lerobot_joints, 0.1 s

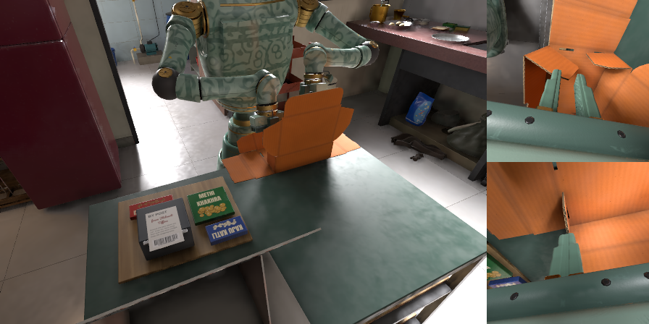R joints 71 31 -85 108 82 -103 109, 476 -109 897, 31 -1 -95, 1 100 0, 0. L joints 61 40 -77 132 85 -113 30, 376 113 925, 28 -11 -95, 96 -2 29, 20. Torso joints 349. Base. Camera 1114 -472 1412, -73 30 -61, 39 92 -2
{"right_j1.pos": 71.3, "right_j2.pos": 31.4, "right_j3.pos": -84.9, "right_j4.pos": 108.0, "right_j5.pos": 81.5, "right_j6.pos": -102.5, "right_j7.pos": 109.3, "right_grip.pos": 0, "left_j1.pos": 61.5, "left_j2.pos": 39.6, "left_j3.pos": -76.6, "left_j4.pos": 131.8, "left_j5.pos": 84.5, "left_j6.pos": -112.7, "left_j7.pos": 29.6, "left_grip.pos": 18, "t1.pos": 349.3, "forward.pos": 0.0, "left.pos": 0.0, "turn_left.pos": 0.0}

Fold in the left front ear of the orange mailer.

{"right_j1.pos": 70.7, "right_j2.pos": 31.3, "right_j3.pos": -85.0, "right_j4.pos": 107.2, "right_j5.pos": 80.8, "right_j6.pos": -101.8, "right_j7.pos": 108.6, "right_grip.pos": 0, "left_j1.pos": 70.1, "left_j2.pos": 36.4, "left_j3.pos": -78.0, "left_j4.pos": 122.6, "left_j5.pos": 104.9, "left_j6.pos": -118.0, "left_j7.pos": 30.4, "left_grip.pos": 18, "t1.pos": 348.8, "forward.pos": 0.1, "left.pos": 0.0, "turn_left.pos": 0.0}
